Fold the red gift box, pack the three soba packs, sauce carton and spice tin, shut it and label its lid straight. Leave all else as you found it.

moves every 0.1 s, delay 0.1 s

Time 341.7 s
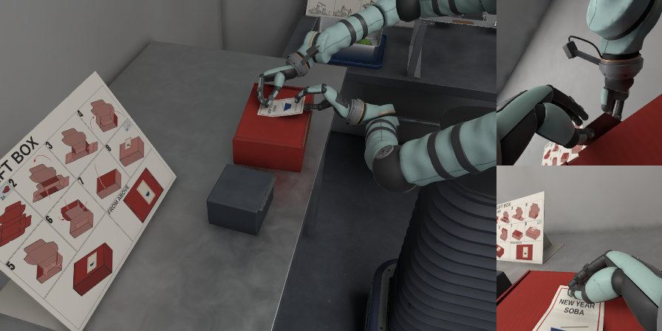C542 R511665494476557421404500529000t513537604i518545605m504538604e608627553 L533662490408534517536593506015t513476605i517449606m504449605e571650412

L518488478t500498500
L511485468500500499500t500497500e490503471
L504484459500500497500e486500463
L496483453499499495500e485497456
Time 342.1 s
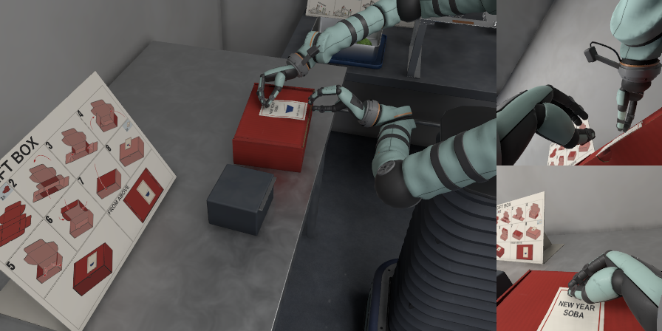C542 R511665494476557421404500529000t513537604i518545605m504539604e608628553 L540657479408536518538592506014t513475604i517448606m503448605e568652398

Rt500502498 L491484450499499494500e486493452
Rm499502501 L489485448499499493500e488490449
L488485448498499493500e491487448
R501500499 L488485448498499493500e494483448
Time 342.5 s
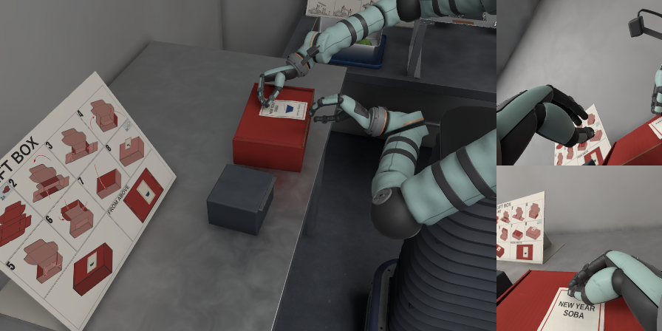C542 R511665494476557421404500529000t513537603i518545605m503539603e608627554 L536651457413546517547588504013t513474604i517448606m503448605e562648376

L489486452499499494500e496480452
L494491470499499496500
hold
L500499499
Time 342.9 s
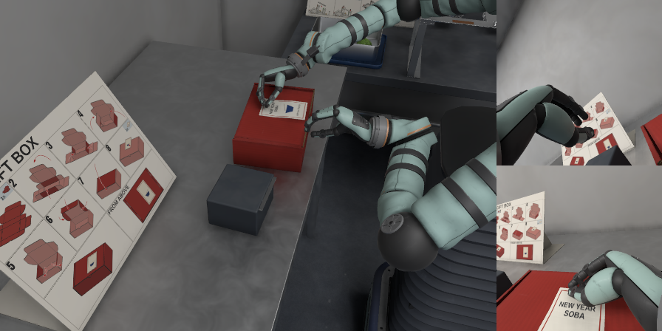C542 R511665494476557421404500529000t513537603i518545605m503539603e608627554 L533647441417553516554584503013t513473604i517448606m503448605e562642363

hold
Rm500502502
hold
L500499499
Rm500502501 L499499500
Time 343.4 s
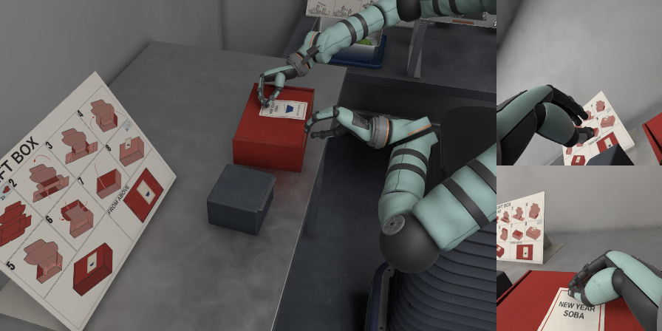C542 R511665494476557421404500529000t513536603i518544605m503538603e608627554 L533647441417553515554584503013t513473604i517448606m503448605e562642363

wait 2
L501499499
hold
R500500499
R498500500
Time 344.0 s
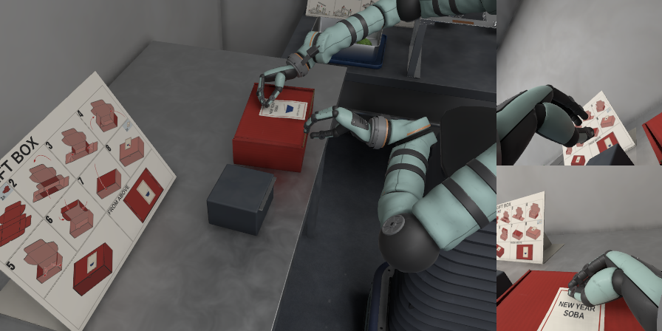C542 R511665494476557421404500529000t513536603i518544605m504538603e608627553 L532647441417553515554584503013t513473604i517448606m503448605e562642363

R496500501
R495499501
R495499501
R496499501
